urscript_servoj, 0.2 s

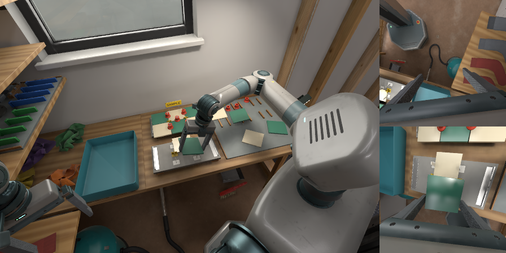R joints 88 33 -83 125 -97 80 118, 511 -39 135, 14 27 -95, -43 -85 -30, 107. L joints -4 120 16 112 121 -88 27, 435 480 315, 0 0 -100, 0 100 0, 128. Torso joints 609. Base. Camera 88 289 817, 56 -43 -70, -65 -75 -6
servoj([1.5421, 0.5760, -1.4456, 2.1732, -1.6847, 1.4044, 2.0680]) # right
rq_move(41) # right
servoj([-0.0764, 2.0945, 0.2738, 1.9600, 2.1190, -1.5301, 0.4688]) # left
rq_move(0) # left
set_torso([0.609])
set_base([0.000, 0.000, 0.0000])

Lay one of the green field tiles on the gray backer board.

servoj([1.5063, 0.5093, -1.4556, 2.1590, -1.7615, 1.3774, 2.1455]) # right
rq_move(61) # right
servoj([-0.0776, 2.0927, 0.2772, 1.9618, 2.1177, -1.5310, 0.4720]) # left
